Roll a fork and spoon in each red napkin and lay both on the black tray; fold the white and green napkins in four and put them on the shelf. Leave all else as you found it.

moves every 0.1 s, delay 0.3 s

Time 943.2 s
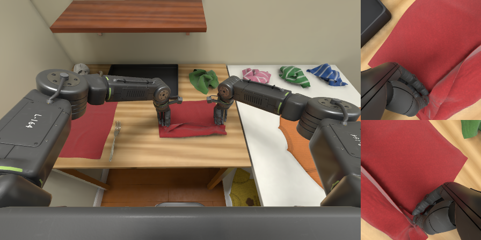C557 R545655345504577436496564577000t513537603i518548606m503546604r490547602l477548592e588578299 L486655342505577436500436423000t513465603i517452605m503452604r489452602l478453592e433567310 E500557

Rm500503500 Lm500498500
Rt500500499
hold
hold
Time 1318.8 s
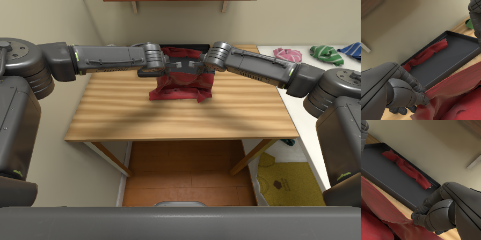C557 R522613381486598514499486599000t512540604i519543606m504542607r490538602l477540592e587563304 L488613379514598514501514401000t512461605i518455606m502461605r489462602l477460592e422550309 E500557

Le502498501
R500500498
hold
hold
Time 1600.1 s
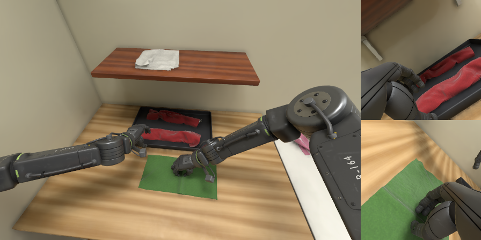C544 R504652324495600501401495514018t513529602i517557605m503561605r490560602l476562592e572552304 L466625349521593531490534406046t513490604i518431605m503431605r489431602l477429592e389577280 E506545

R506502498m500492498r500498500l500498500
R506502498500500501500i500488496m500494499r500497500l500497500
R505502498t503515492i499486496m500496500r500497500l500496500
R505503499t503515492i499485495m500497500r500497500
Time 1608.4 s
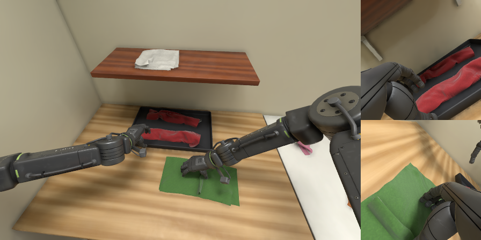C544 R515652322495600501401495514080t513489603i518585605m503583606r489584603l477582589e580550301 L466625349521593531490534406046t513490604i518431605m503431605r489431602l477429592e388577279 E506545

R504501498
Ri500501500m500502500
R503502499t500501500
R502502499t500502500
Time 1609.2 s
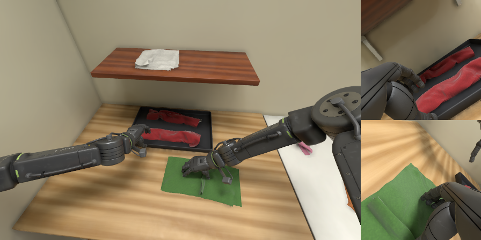C544 R517652322495600501401495514080t513488603i518588605m503588605r489588603l477585587e581550301 L466625349521593531490534406046t513490604i518431605m503431605r489431602l477429592e388577280 E506545

Rt501504501
Rt501505501
Rt501505501
R500500498t501506501i500499501m500499500
R500498498
R501496498500501500500t501505501i500498501m500497500r500498499l499500500
R502494498
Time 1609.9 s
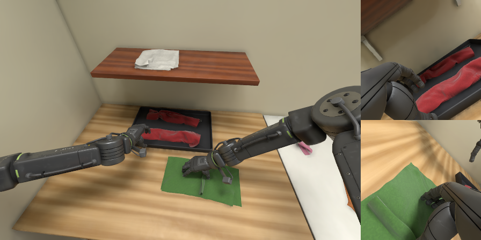C544 R517652322496600501401496514080t513491603i518588605m503588605r489588603l477586587e581549301 L466625349521593531490534406046t513490604i518431605m503431605r489431602l477429592e388577280 E506545

R502494498t499501502i500498500m500496500r500496500l500498501
R503496498500501500500
R504498498500502499500t499502500i500497500m500496500r500495500l500498501
R505499498t499505500i500499500m501500500r500495500l500498501
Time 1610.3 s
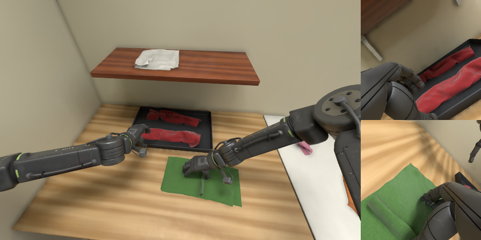C545 R517651322496600500401496515077t514496604i518586605m503586605r489586602l477584588e581548300 L466625349521593531490534406046t513490604i518431605m503431605r489431602l477429592e388577279 E506545

R505499497500502498500t500515501i500495501m500498500
R505500497500502499500t500502500i500496500m500496500r500497500l500498501
R504500497500502499500t500501500r500497500l500498501
R504500498500502499500t500497499m500496500l500498501
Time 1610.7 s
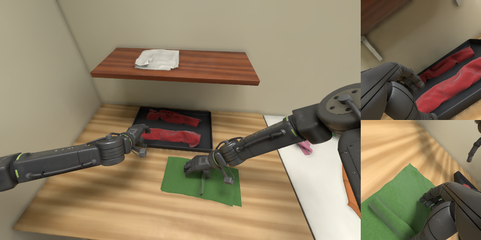C544 R518650321497600501401497516071t513498605i518582606m503582605r489581602l477581589e582547300 L466625349521593531490534406046t513490604i518431605m503431605r489431602l477429592e388577279 E506545

Ri500501500m500499500
Rt500513500i500494501m500496500
Rt500501500i500500499m500499500
Rt500514500i500493500m500495500
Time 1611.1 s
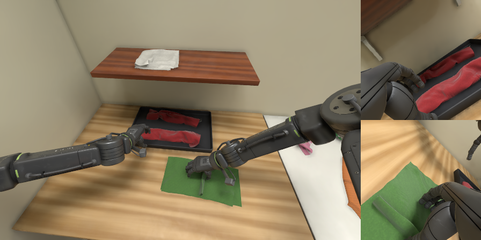C544 R520650321498600500402498519063t513503605i518578606m503578605r489577602l477579590e584547299 L466625349521593531490534406046t513490604i518431605m503431605r489431602l477429592e388577279 E506545

Rt500493499i500501499m500501500
Ri500501500m500501500
hold
hold
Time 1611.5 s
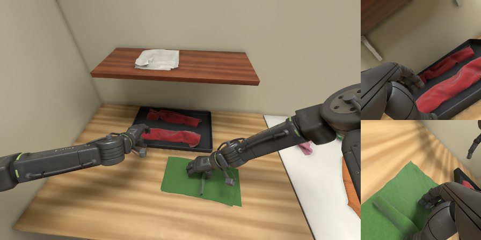C545 R520650321499600500402499519050t513511605i518574606m503575605r489577602l477578590e584547299 L466625349521593531490534406046t513490604i518431605m503431605r489431602l477429592e388577279 E506545

hold
hold
hold
Re503503499
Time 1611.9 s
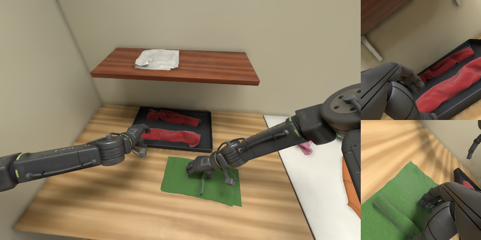C545 R520650321499600500402499519061t513502604i518576606m503576605r489577602l477578590e584547299 L466625349521593531490534406046t513490604i518431605m503431605r489431602l477429592e388577279 E506545

hold
Re506506498
hold
hold
Re506506498
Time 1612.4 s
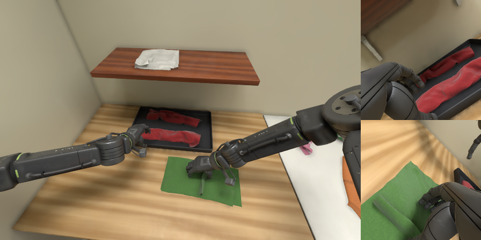C545 R520650321499600500402499519061t513502604i518576606m503576605r489577602l477578590e584547299 L466624349521593531490534406046t513490604i518431605m503431605r489431602l477429592e388577279 E506545

hold
Re508509497
hold
Re509510496 Le501501501
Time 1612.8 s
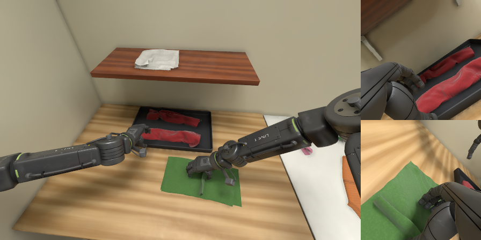C545 R520650321499600500402499519061t513502604i518576606m503576605r489577602l477578590e586549298 L466624349521593531490534406046t513490604i518431605m503431605r489431602l477429592e388577279 E506545

Re511512495
Re515517492 Le500502500
Re519522489
R500499498e524531484
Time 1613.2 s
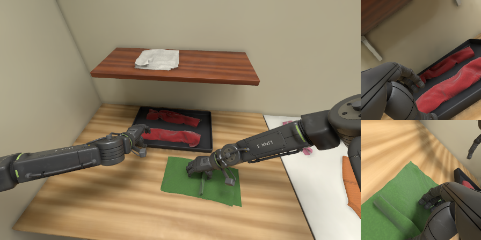C544 R520650321499600500402499519061t513502604i518576606m503576605r489577602l477578590e589551297 L466624349521593531490534406046t513490604i518431605m503431605r489431602l477429592e388577279 E506545

Re526542479
R501500499e525545476
Re516534482
hold
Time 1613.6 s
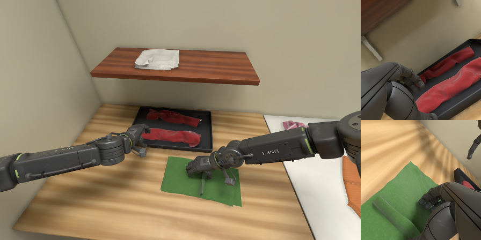C545 R520650321499600500402499519061t513502604i518576606m503577605r489577602l477578590e596561292 L466625349521593531490534406046t513490604i518431605m503431605r489431602l477429592e388577279 E506545

hold
hold
hold
hold
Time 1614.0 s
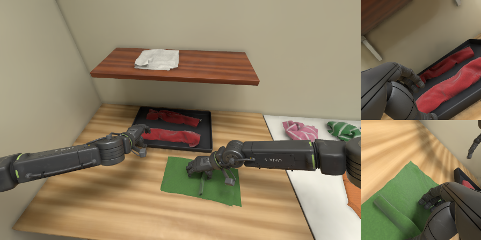C544 R520650321499600500402499519061t513502604i518576606m503577605r489577602l477578590e600569288 L466624349521593531490534406046t513490604i518431605m503431605r489431602l477429592e388577279 E506545

R501501499
R500503499
R500506499
R500507499
R500506499
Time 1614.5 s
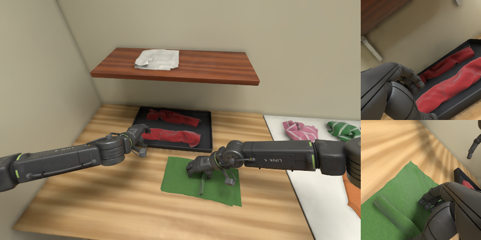C544 R520650321499600500402499519061t513502604i518576606m503577605r489577602l477578590e600570288 L466624349521593531490534406046t513490604i518431605m503431605r489431602l477429592e388577279 E506545

R500505498
hold
hold
R501503499t500501501
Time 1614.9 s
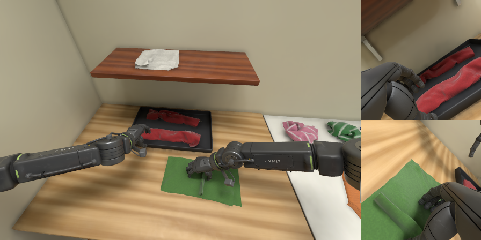C544 R520652321499600501402499519062t513502604i518576606m503576605r489577602l477578590e600570288 L466624349521593531490534406046t513490604i518431605m503431605r489431602l477429592e388577279 E506545

R501503499499500500500
Rm500502501
hold
R501503498
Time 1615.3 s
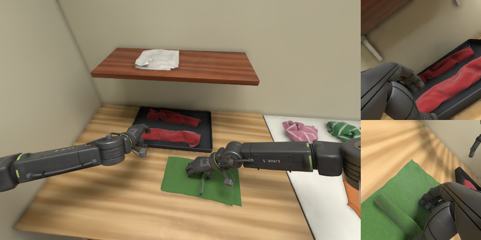C544 R520652322499600501402499519062t513502604i518576606m503576605r489577602l477578590e600570289 L466625349521593531490534406046t513490604i518431605m503431605r489431602l477429592e388577280 E506545

R501503498500500500500t499501500
Rm500502500
hold
Rm500502500
hold
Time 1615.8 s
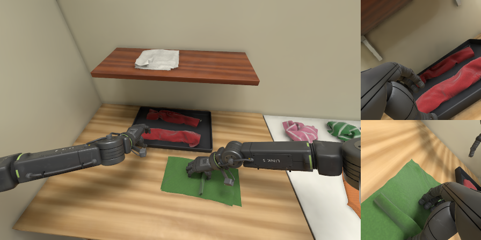C544 R520652321499600500402499520061t513502605i518576606m503576605r489577602l477578590e600570289 L466625349521593531490534406046t513490604i518431605m503431605r489431602l477429592e388577280 E506545

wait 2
R500502498
Rt499500500m500502501
R500503498500500499500
Rt499499500i500501500
hold
R501502499499500499500t499498500i500501500m500504501r500501500l500501500
